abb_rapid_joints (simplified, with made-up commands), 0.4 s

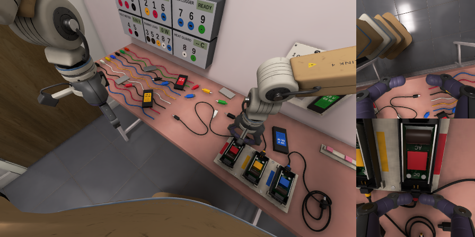R joints 103 13 -123 101 -65 2 116, 385 -192 23, 7 -12 -99, 50 86 -7, 9, tips 0 -13 131, 0 13 131. L joints 134 35 -111 132 -70 30 56, 289 233 206, 0 0 -100, 64 77 0, 32, tips 0 25 130, 0 -24 131. Torso joints 602. Base. Head 9 54. Camera 89 12 525, 58 9 -81, 16 -99 0
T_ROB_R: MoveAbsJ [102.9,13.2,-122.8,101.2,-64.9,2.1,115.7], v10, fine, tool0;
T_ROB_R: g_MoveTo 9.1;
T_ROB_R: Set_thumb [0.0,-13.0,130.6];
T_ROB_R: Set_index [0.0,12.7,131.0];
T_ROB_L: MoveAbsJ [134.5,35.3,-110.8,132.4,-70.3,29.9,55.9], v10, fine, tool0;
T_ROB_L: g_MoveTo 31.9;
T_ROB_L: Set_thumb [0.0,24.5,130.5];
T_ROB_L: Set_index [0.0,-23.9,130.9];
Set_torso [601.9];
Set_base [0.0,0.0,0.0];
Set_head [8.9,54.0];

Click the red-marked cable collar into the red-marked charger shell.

T_ROB_R: MoveAbsJ [103.4,13.4,-122.6,101.6,-65.2,2.3,115.7], v10, fine, tool0;
T_ROB_R: g_MoveTo 0.0;
T_ROB_R: Set_thumb [0.0,2.4,120.3];
T_ROB_R: Set_index [0.0,-11.3,114.0];
T_ROB_L: MoveAbsJ [134.5,35.4,-110.8,132.4,-70.3,29.9,55.9], v10, fine, tool0;
T_ROB_L: g_MoveTo 31.6;
T_ROB_L: Set_thumb [0.0,25.1,130.2];
T_ROB_L: Set_index [0.0,-24.4,130.7];
Set_base [0.0,-0.2,0.0];
